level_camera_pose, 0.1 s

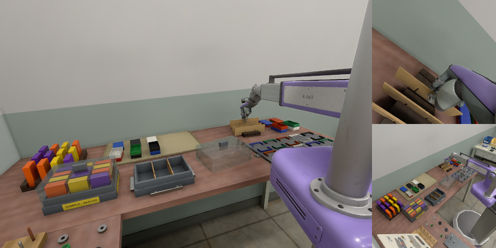R 362 361 1082, 0 100 0, -20 0 98, 0, tips 15 40 122, 24 54 121, 6 54 123, -8 29 69, -16 30 60. Base. Camera 441, -2 33 95, 100 5 0
R590590520500600500480500598000t500500500i500500500m500500500r500500500l500500500 B500500500

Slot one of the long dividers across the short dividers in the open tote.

R587580517500600501479499598000t500505498i499498499m500498499r500500498l501500501
